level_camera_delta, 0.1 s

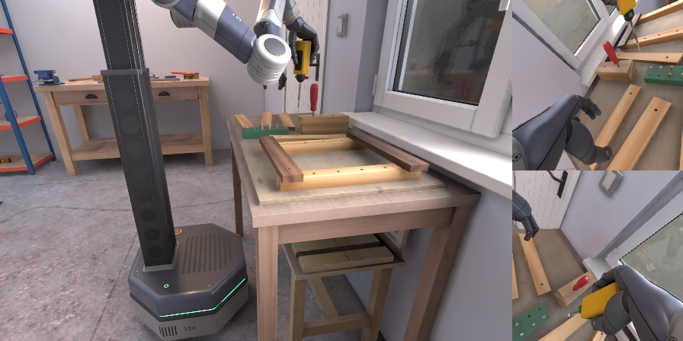R 156 12 1030, 2 100 2, 84 -3 55, 36, tips 2 16 123, 21 64 124, 5 70 126, -12 73 122, -27 65 109. L 75 126 1324, 0 100 0, -90 0 44, 60, tips 15 -9 125, 23 -84 126, 6 -84 125, -10 -40 66, -22 -39 59. Base. Camera 1065, -1 39 92, 100 2 0

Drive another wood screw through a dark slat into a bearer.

R540496472499500498485t503519497i500491498m500493498r500497499l500500500 L500500500500500500501t500500500i500500500m500500500r500500500l500500500 B500500500
